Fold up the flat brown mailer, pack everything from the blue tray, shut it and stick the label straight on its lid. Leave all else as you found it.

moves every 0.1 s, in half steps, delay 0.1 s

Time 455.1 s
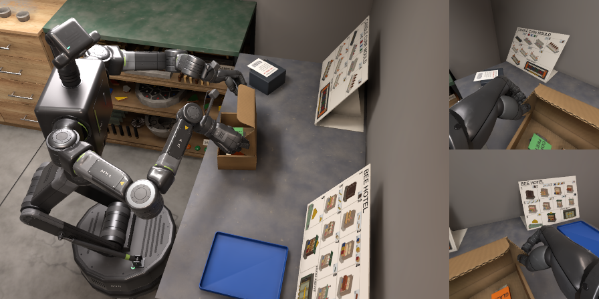C549 R510771499552576538566492426000t516539624i518551625m508551624r490543556l478541551e436757431 L510771557552577462433508426000t517458624i517444625m504448625r488451620l473450609e441777619

R501502506t500509497i501495498m499497498 L501500496t500492497i501506498m500502499
R502502490500494500500t499500500i500501500m500501500 L504502513498508502500t498501500i500501500m499500500r500499500l500499500
R506500479498484500500t498499500 L508502524500516502500t498502500i499500499r500498500l500498500
R509500471498474502500t499499500i499502500m501501500 L509500530502526502500t499502500i499499500m499498500r500497500l500497500
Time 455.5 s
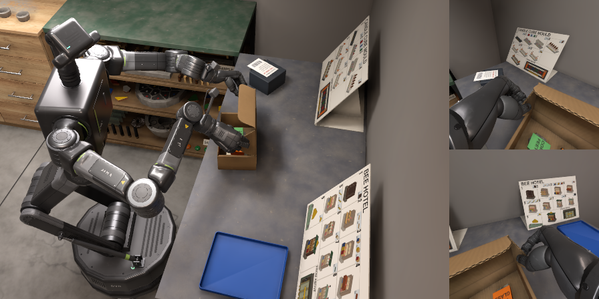C549 R510771498552576539567492427001t517537625i518552625m508553624r490543556l478541551e434757429 L510771558551577461431508428000t517460624i517443625m504448625r488450619l473449609e440777622

R499496463496468501500t499499499i499503500m501502499 L499494536504534501500t499502500i499498500m500497500r500497500l500497500e466494563
R484490456496464501500t500495499i500507500m500507500r500499502l500499501 L486488544504538499500t499506500i500494500m500492500r500494501l500494500
R474484453496462499500t499489499i501512501m501513501r500499504l500499503 L475486548504538499500t499512500i502489500m500487500r500491501l499487500
R476486455496462499500t499484500i503519502m500514502r500497505l501498506 L475488546504538501500t499516500i501487500m500486500r500486501l500482500
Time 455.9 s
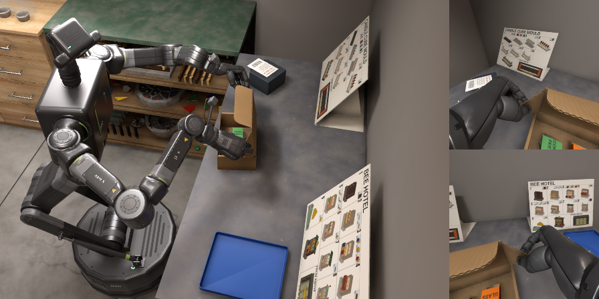C549 R509771491540578547583491445007t516534624i518554624m508557624r490542557l478541551e424757417 L510770566540578452416510446008t516464624i516440625m503442625r488445620l473444609e432776636

R498490467490464500500t499485501i502516501m499515501r500499506l500500504 L498490532508534501500t499517500i503483500m501484500r500484501l500484501
R524494482485468503500i501513500m499511500l500500502e497482495 L523492518514532503500i503489500l500486500
R536494492483470503500t500496500i502508500r500500504l500500502 L535496508518530503500t500506500i503495500r500489501
R536494494483470503500i503505500m499503500r500500502 L535496506518530501500
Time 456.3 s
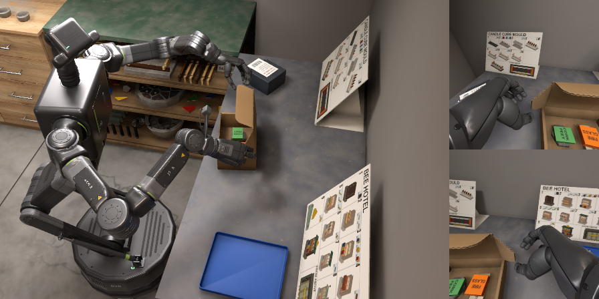C549 R508769485529582550593489465039t515518625i521572626m507573625r490540563l478540556e420755413 L509769572528582449406511467041t515481625i519423625m504426625r488429621l472426610e429774640

R532494494482470501500i503502500r500500502 L531494506518530501500i501501500
R530494493482470501500l501500502 L529492507518530501500
R527494495482470501500r500500501 L528494505518530501500
R528496501481470503500 L528496501518530501500
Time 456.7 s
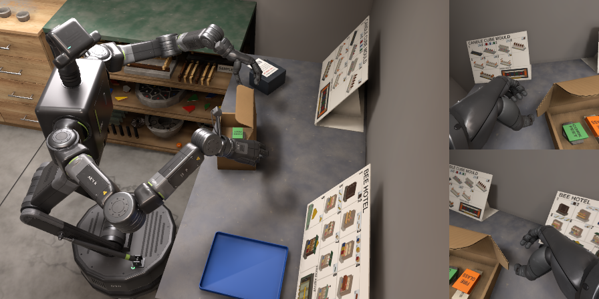C549 R517769483515589543599488491044t515517624i524576625m506576625r490540565l478540558e426752418 L517769573514589457401512493044t515483625i521423625m504424625r488423622l472421609e434768636

R525498509481470503500 L526498491518530501500
R523498520482470501500 L522500480518530501500
R517500530482470501500 L516500470518530501500
R513500539482470501500 L513500464518530501500
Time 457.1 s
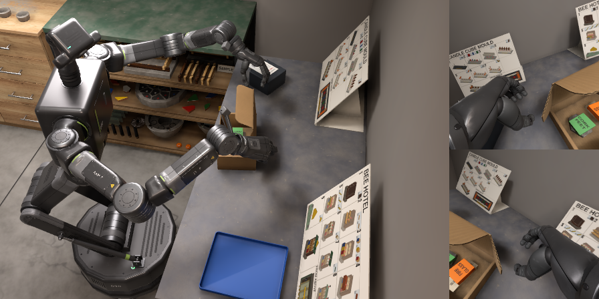C549 R521769485506594535599490512044t515517624i524576625m506576625r490540566l479540559e431751424 L522769572505594465401510513044t515483625i521423625m504424625r488423622l472421609e438765631

R511502541482470501500l500499501 L512502459516530501500
R509502540484472501500 L510502459516528501500
R506502525490482500500 L505500474510518500500
R500498510 L500498490504506499500
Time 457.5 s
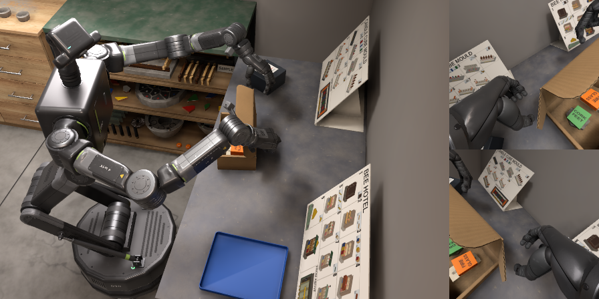C549 R524770493498597523594494534044t515517624i524576625m506576625r490540566l479539560e438748434 L524770564497597477407506536044t515483625i521423625m504424625r488423622l472421609e444761622

hold
hold
hold
hold
